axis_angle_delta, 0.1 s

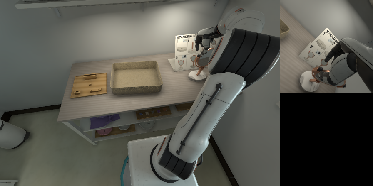R 651 -385 1055, 5 -18 -98, 100 4 4, 24, tips 22 35 177, 22 98 178, 9 62 106, -14 57 93, -30 55 84. Base. Camera 14 143 1526, 59 -10 -80, -16 -99 0

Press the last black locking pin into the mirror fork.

position: 0.0 0.0 -1.2; rotation: -0.55 -0.80 0.24 0.1; gripper: 2.4; thumb: 0.0 0.0 0.0; index: -0.1 0.0 -0.1; middle: 0.0 0.0 -0.1; ring: 0.0 0.0 0.0; little: 0.0 -0.1 0.0
base: 0.0 0.0 0.0
